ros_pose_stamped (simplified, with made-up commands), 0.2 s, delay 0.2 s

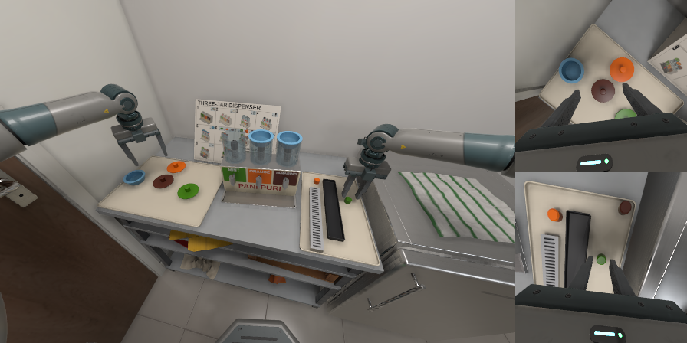R 599 -355 50, 0 0 -100, -16 -99 0, 41. L 695 471 141, 17 13 -98, 62 -79 0, 102. Base. Head 2 42. Camera 139 3 581, 74 3 -67, 4 -100 0
right_pose: {position: {x: 0.5993, y: -0.3545, z: 0.0500}, orientation: {x: 0.997, y: -0.083, z: 0.000, w: 0.001}}
right_gripper: {position: 0.0405}
left_pose: {position: {x: 0.6952, y: 0.4710, z: 0.1410}, orientation: {x: -0.940, y: -0.324, z: -0.100, w: 0.035}}
left_gripper: {position: 0.1020}
base: {forward: 0.0000, left: 0.0000, turn_left: 0.000}
head: {pan: 0.036, tilt: 0.734}

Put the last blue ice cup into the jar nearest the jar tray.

right_pose: {position: {x: 0.5993, y: -0.3543, z: 0.0501}, orientation: {x: 0.997, y: -0.083, z: -0.001, w: 0.001}}
left_pose: {position: {x: 0.6915, y: 0.5653, z: 0.0824}, orientation: {x: -0.937, y: -0.328, z: -0.117, w: 0.040}}
base: {forward: 0.0000, left: 0.0001, turn_left: 0.000}
